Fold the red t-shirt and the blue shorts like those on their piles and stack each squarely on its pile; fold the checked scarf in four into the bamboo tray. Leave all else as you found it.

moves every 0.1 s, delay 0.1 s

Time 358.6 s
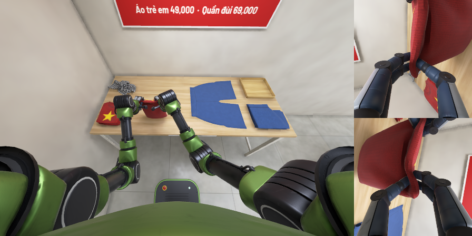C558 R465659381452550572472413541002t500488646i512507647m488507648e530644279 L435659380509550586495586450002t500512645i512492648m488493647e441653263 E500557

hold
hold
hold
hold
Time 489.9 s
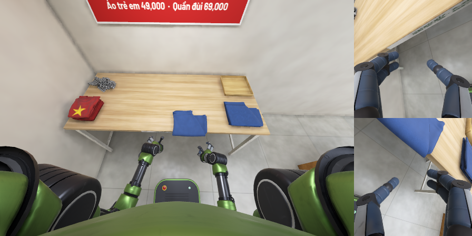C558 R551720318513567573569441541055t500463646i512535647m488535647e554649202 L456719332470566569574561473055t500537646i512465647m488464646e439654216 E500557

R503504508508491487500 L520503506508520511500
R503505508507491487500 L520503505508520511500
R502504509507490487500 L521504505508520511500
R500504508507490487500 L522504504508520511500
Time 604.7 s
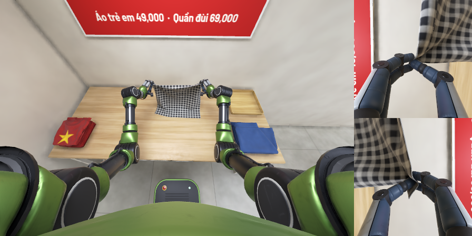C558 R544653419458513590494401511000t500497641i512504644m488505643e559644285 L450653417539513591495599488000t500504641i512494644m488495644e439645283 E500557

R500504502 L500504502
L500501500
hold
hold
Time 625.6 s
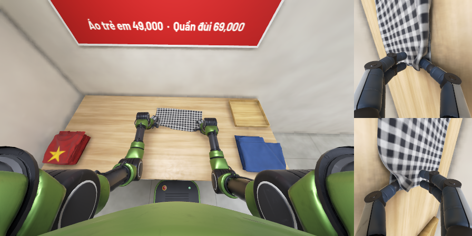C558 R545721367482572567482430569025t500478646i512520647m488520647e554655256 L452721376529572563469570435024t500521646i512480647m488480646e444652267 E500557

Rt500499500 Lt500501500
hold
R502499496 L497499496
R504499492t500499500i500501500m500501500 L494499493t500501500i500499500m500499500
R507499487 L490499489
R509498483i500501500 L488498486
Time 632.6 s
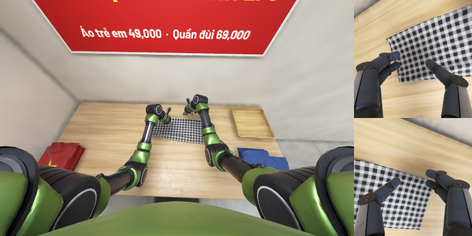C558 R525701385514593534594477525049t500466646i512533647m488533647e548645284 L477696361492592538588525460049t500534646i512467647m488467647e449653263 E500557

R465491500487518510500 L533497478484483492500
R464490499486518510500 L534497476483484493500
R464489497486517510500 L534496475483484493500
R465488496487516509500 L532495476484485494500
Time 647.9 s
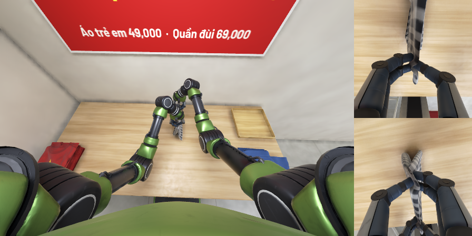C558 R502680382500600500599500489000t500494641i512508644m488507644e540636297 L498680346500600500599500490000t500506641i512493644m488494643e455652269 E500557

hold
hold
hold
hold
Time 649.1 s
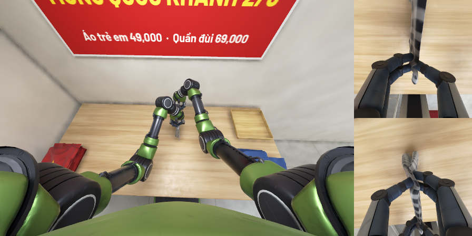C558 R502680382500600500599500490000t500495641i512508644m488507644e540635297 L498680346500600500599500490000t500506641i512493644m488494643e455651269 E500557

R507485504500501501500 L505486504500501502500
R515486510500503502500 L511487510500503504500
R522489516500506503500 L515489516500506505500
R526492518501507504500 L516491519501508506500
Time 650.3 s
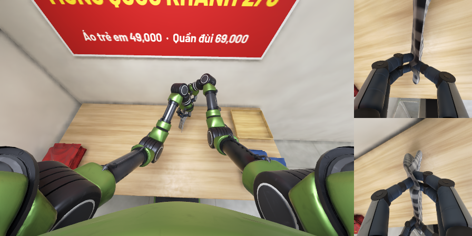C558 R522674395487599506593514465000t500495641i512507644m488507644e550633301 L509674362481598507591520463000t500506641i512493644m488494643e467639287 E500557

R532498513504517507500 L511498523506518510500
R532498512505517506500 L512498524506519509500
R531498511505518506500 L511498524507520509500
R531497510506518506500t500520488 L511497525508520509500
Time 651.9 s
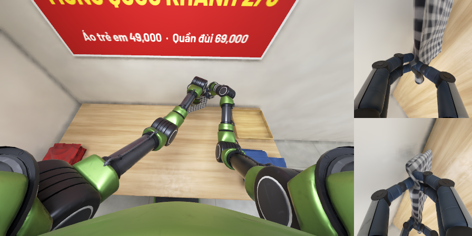C558 R557670408485589544538546420000t500495641i512507644m488507644e560644285 L522671396479577560525564427000t500506641i512493644m488494643e484619301 E500557

R512494501506513500500 L507494518508515502500
R510494500505512500500 L507494517507513502500
R509493500505511500500 L507494515507512501500
R508494500505511500500 L506494514506511501500
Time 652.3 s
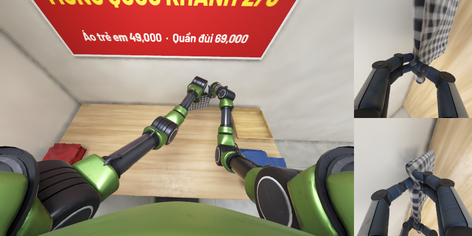C558 R561669409491586551526551418000t500495641i512507644m488507644e560646282 L525669402487571569512570430000t500506641i512493644m488494643e484618302 E500557

R507494500504510500500 L505494512506510500500
R506494500504509500500 L504494510505509500500
R505494500503507500500 L504495509505508500500
R504495499503506499500 L504496508504507500500
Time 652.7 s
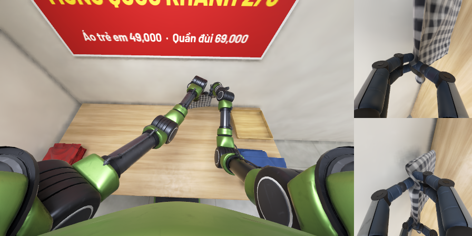C558 R564667410497583555517555418000t500495641i512507644m488507644e559647280 L527667407495567574505574433000t500506641i512493644m488494643e484617303 E500557

L502497505503505500500
hold
R500498499501501500500
R499499499
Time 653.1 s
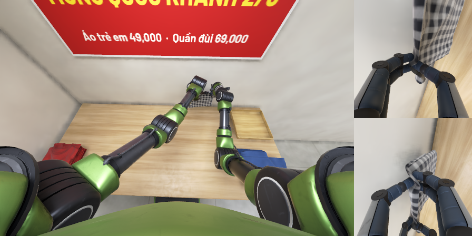C558 R565666410500582557514557419000t500495641i512507644m488507644e559647279 L528667409499564576501576436000t500506641i512493644m488494643e484616303 E500557

hold
hold
hold
hold
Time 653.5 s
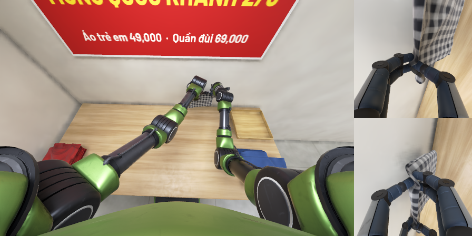C558 R565667410500582558513557419000t500495641i512507644m488507644e559647279 L528667409499564577501577436000t500506641i512493644m488494643e484617303 E500557

hold
R498499498 L498498498
hold
hold
hold
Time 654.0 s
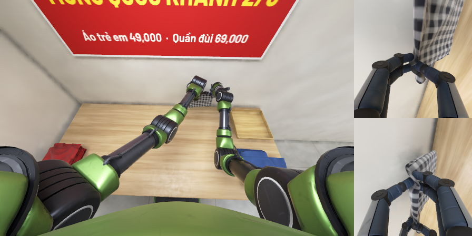C558 R565667410500582558513557419000t500495641i512507644m488507644e558648279 L528667409499564577501577436000t500506641i512493644m488494643e484617303 E500557

hold
hold
hold
hold
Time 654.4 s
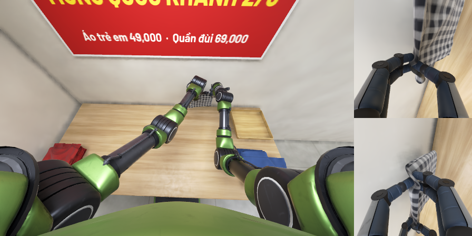C558 R565667410500582558513557419000t500495641i512507644m488507644e558648279 L528667409499564577501577436000t500506641i512493644m488494643e484617303 E500557

R499498499
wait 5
B500498500
B500493500
B500485500
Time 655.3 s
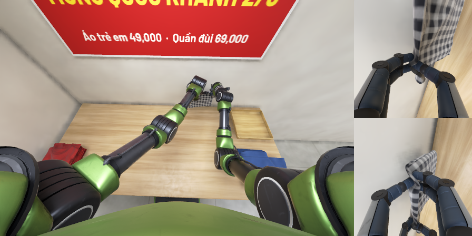C558 R565666410500582558514557419000t500495641i512507644m488507644e559648279 L528667409499564577501577436000t500506641i512493644m488494643e484617303 E500557

B500477500
B500470500
B500464499
B500458499
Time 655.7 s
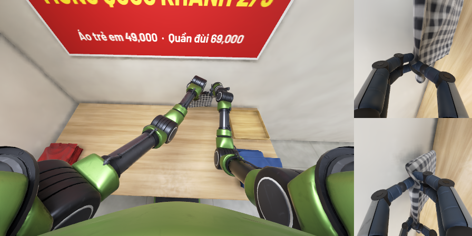C558 R566666410500582558514557419000t500495641i512507644m488507644e560648279 L529666409499564577501577436000t500506641i512493644m488494643e485617303 E500557

B500452499
B500448500
B500444500
B500441499
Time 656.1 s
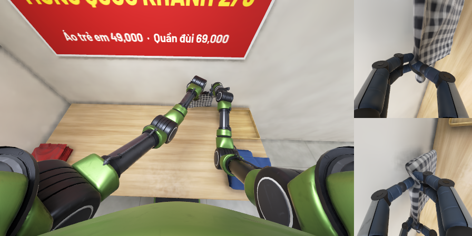C558 R565666410500582558514557419000t500495641i512507644m488507644e559648279 L529667409499564577501577436000t500506641i512493644m488494643e485617303 E500557

B500439499
B500438499
B500437499
B500438499
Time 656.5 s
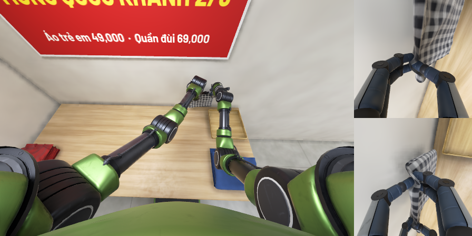C558 R565666410500582558513557419000t500495641i512507644m488507644e558648279 L528667409499564577501577436000t500506641i512493644m488494643e484617303 E500557

B500440499
B500442499
Li500518491 B500445500
B500450500
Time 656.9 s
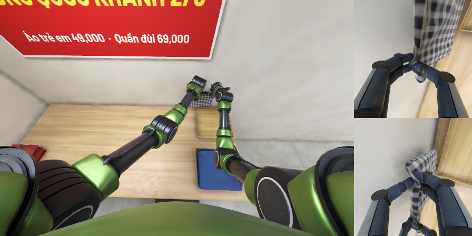C558 R565667410500582558513557419000t500495641i512507644m488507644e558648279 L528667409499564577501577436000t500506641i512493644m488494643e483617303 E500557

B500455499
B500460499
B500467500
B500474500
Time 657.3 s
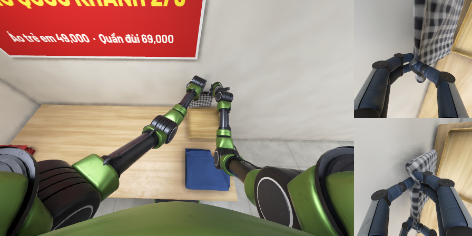C558 R564667410500582558513557419000t500495641i512507644m488507644e557648279 L528667409499564577501577436000t500506641i512494644m488494643e483617303 E500557

B500480500
B500487500
hold
hold
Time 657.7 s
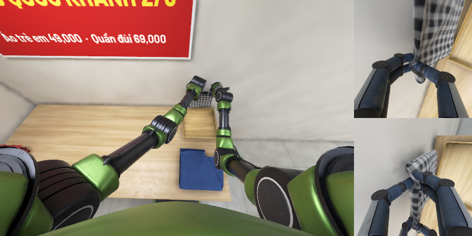C558 R564667410499582558513557419000t500495641i512507644m488507644e557648279 L527667409498564577501577436000t500506641i512494644m488494643e483617303 E500557

hold
hold
hold
hold
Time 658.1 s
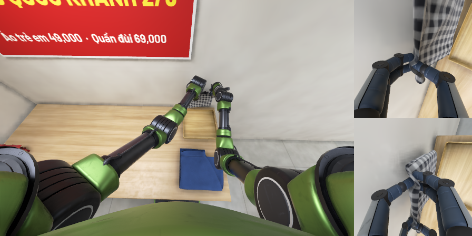C558 R565666410500582558514557419000t500495641i512507644m488507644e559648279 L528667409499564576501577436000t500506641i512494644m488494643e484617303 E500557

hold
hold
hold
hold
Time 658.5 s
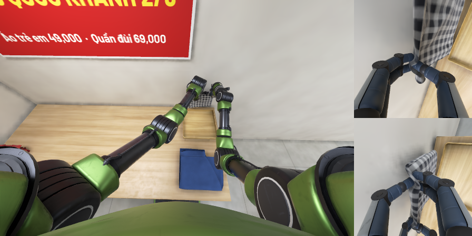C558 R565667410500582558513557419000t500495641i512507644m488507644e558648279 L528667409499564577501577436000t500506641i512494644m488494644e484617303 E500557

hold
hold
hold
hold
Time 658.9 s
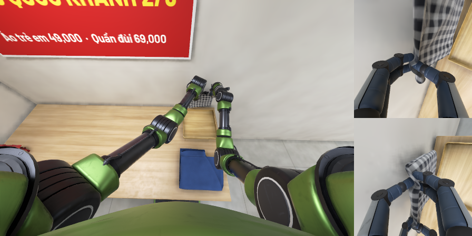C558 R565666410500582558514557419000t500495641i512507644m488507644e559648279 L528667409499564577501577436000t500506641i512494644m488494644e484617303 E500557

hold
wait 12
R498499501 L497499501
R497499504 L496499504
R496498507 L495499507500501500500
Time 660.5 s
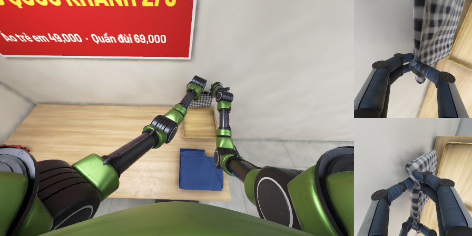C558 R565667410500582558513557419000t500495641i512507644m488507644e558647279 L528667409499564577501577436000t500506641i512494644m488494644e484617303 E500557

R496498508 L495498509
R496499508 L495498509
R496499507 L496498508
L496499505
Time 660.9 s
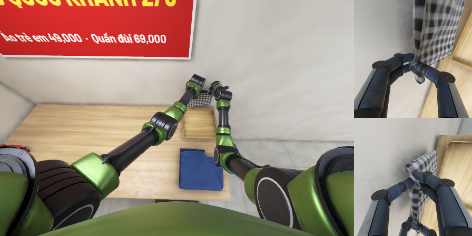C558 R564666413500582558513557419000t500495641i512507644m488507644e558646281 L527667412499564576500576436000t500506641i512494644m488494644e484614305 E500557

R497499501
hold
R498498499
hold
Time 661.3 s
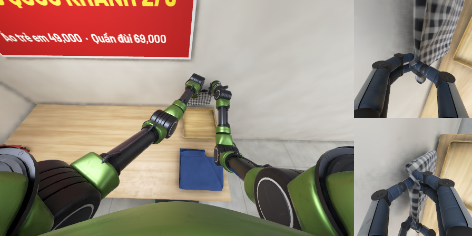C558 R563667414500582558513557419000t500495641i512507644m488507644e558646282 L527667414499564576500576436000t500506641i512494644m488494644e484612307 E500557

hold
hold
R499500499 L499500498
R499507499e500507503 L499507498e500506501
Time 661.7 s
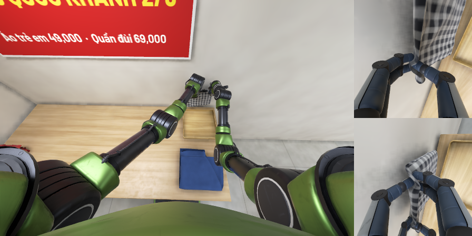C558 R563667414500582558513557419000t500495641i512507644m488507644e558646282 L527667414499564576500576436000t500506641i512494644m488494644e484612307 E500557

R499516499e500516503 L499516498e500516501
R499525499e500524503 L499525498500501500500e500524502
R499529499e500527502 L499529499e500526502
R499529499e500528502 L498529499e500526502
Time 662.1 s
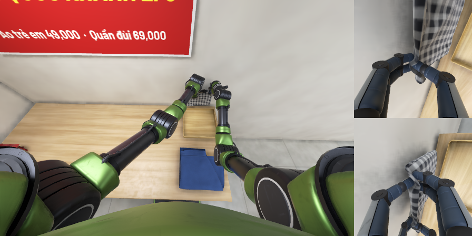C558 R563667414500582557513557419000t500495641i512507644m488507644e558645283 L527667414500564576500576436000t500506641i512494644m488494644e484611307 E500557

R499524499e500526502 L498524499e500525502
R499514498 L498514498
hold
hold
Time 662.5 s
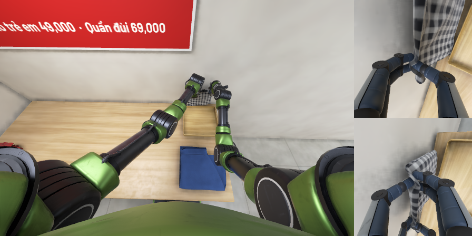C558 R563666414500582558513557419000t500495641i512507644m488507644e558645282 L527666414500565576500576435000t500506641i512494644m488494644e484612307 E500557

hold
L499500498
hold
hold
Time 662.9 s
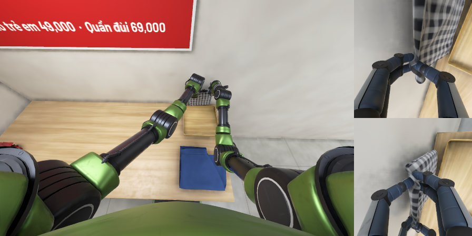C558 R563666414500582558513557419000t500495641i512507644m488507644e558646282 L527666414500565576500576435000t500506641i512494644m488494644e484612307 E500557

hold
hold
hold
R499499499
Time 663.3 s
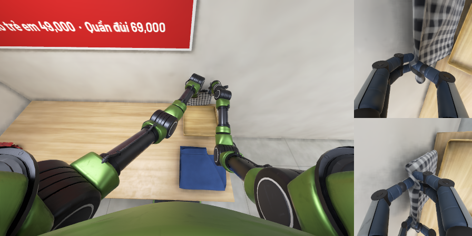C558 R563666414500582558513557419000t500495641i512507644m488507644e558646282 L527667414500565576500576435000t500506641i512494644m488494644e484612307 E500557

hold
hold
hold
hold
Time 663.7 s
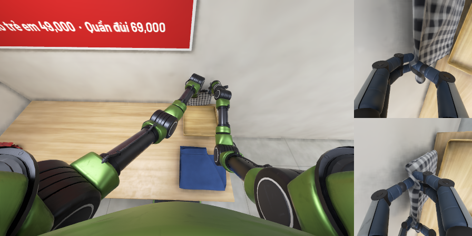C558 R563667414500582558513557419000t500495641i512507644m488507644e558646282 L527667414500565576500576435000t500506641i512494644m488494644e484612307 E500557

hold
hold
hold
hold
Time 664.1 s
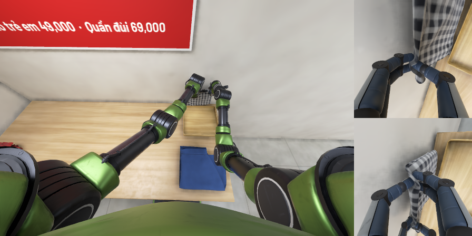C558 R563666414500582558513557419000t500495641i512507644m488507644e558646282 L527667414500565576500576435000t500506641i512494644m488494644e484612307 E500557

hold
hold
hold
hold
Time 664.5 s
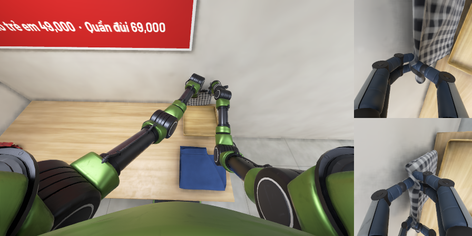C558 R563667414500582558513557419000t500495641i512507644m488507644e558646282 L527667414500565576500576435000t500506641i512494644m488494644e484612307 E500557

hold
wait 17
R499500495 L498500495
R499501491500499499500 L498502490
R499504485 L499505484
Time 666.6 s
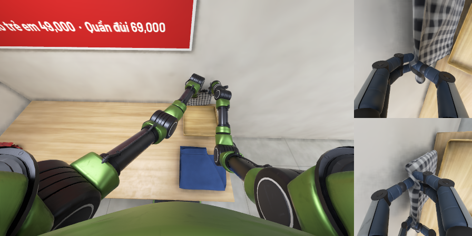C558 R563667413500582558514557419000t500495641i512507644m488507644e558646282 L527667413500565576500576435000t500506641i512494644m488494644e484612307 E500557

R499507480 L499506479501500499500
R499511475 L499510474
R499514472 L499513471
R499516471 L499516470
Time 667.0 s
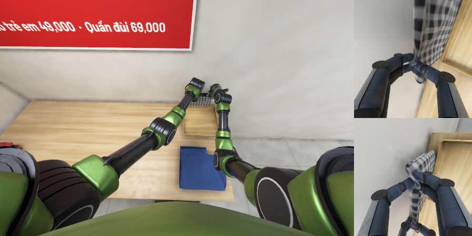C558 R563669407500582558515557419000t500495641i512507644m488507644e558648277 L527669407500564577500577436000t500506641i512494644m488494644e482620302 E500557

R499518470 L499518470
R500520470 L499519471
R500520471 L499520471
R500520471 L499520471
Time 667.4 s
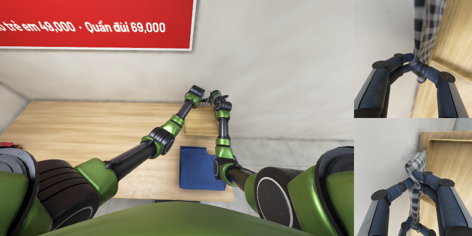C558 R564675398500582558515557419000t500495641i512507644m488507644e557652268 L527675398500564577500577436000t500506641i512494644m488494644e480628294 E500557

R499520471 L499520471
R499520471 L499520470
R499519471 L499520470
R499520470 L499520470
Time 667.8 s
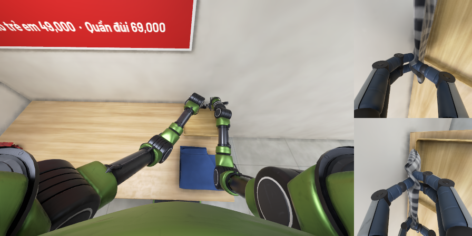C558 R564682389500582558515557419000t500495641i512507644m488507644e557654259 L527682389500564577500577436000t500506641i512494644m488494644e478635287 E500557

R499520470 L499520471
R499520471 L499519471
R499520472 L499519472
R500518474 L499519473
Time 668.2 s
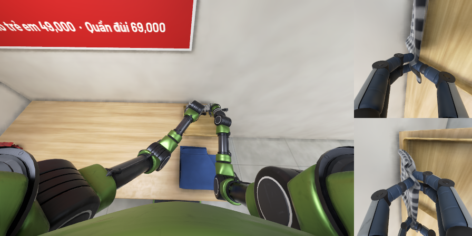C558 R564689380500582558515557419000t500495641i512507644m488507644e556656250 L527689380500564577500577436000t500506641i512494644m488494644e475641280 E500557

R500517476 L499517476
R500513480 L499513481
R499510485 L499510485
R499506490 L499505491
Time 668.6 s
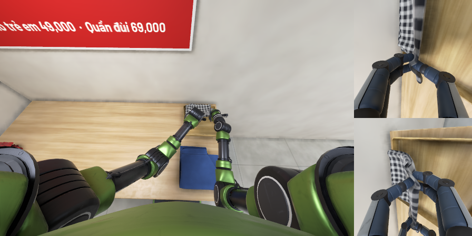C558 R564694374500582558515557419000t500495641i512507644m488507644e555657242 L527694373500564577500577436000t500506641i512494644m488494644e473644274 E500557

hold
hold
hold
hold
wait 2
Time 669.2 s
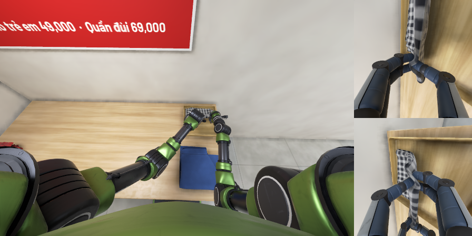C558 R564695372500582557515557419000t500495641i512507644m488507644e555657240 L527695372500564577500577436000t500506641i512494644m488494644e473645273 E500557

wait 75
R500501497 L500501497
R500503495 L500503494
R501506491 L500507491
R501508488500501500500 L501509488
R501511485 L501512485
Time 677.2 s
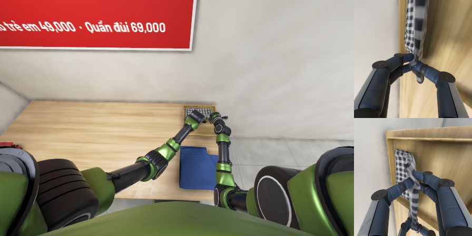C558 R564697370500582557515557419000t500495641i512507644m488507644e554657239 L528697370500564577500577436000t500506641i512494644m488494644e472645272 E500557

R502513483 L502514482
R502515481 L502516481
R502516481 L502516481500500500500
R502515482 L501515482
